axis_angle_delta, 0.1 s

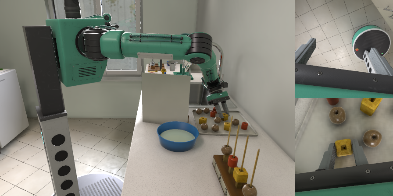R 631 -494 938, -6 -57 -82, -100 10 0, 34. L 443 515 1217, 0 0 -100, 0 -100 0, 110. Base. Camera -229 -1082 1409, 51 78 -36, 84 -55 -1

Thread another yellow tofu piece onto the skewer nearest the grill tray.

right position: 0.0 0.0 -0.5; rotation: -0.46 0.89 -0.01 0.1; gripper: 3.1
left position: -0.1 0.0 0.0; rotation: 0.28 -0.96 0.03 0.1
base: 0.0 0.0 0.0
